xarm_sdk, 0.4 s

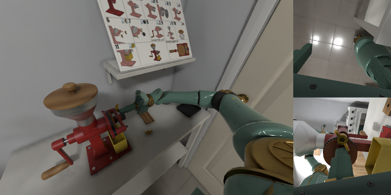R 501 -145 158, -1 100 0, 34 1 -94, 0. L 330 465 182, 0 0 -100, 0 -100 0, 110. Base. Head -34 34. Camera 171 -50 455, 68 -47 -56, -57 -83 0
right.set_servo_cartesian([501.1, -144.7, 157.5, -89.8, -19.6, 0.3])
right.set_gripper_position(0)
left.set_servo_cartesian([330.2, 464.6, 181.5, -179.9, 0.2, 0.1])
left.set_gripper_position(850)
base.move(0.0, 0.0, 0.0)
head.move(-34.4, 34.4)

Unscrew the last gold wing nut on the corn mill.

right.set_servo_cartesian([524.3, -160.2, 159.5, -89.9, -17.8, 0.3])
right.set_gripper_position(289)
left.set_servo_cartesian([330.2, 464.6, 181.6, -179.9, 0.2, 0.1])
base.move(0.0, 0.2, 0.0)
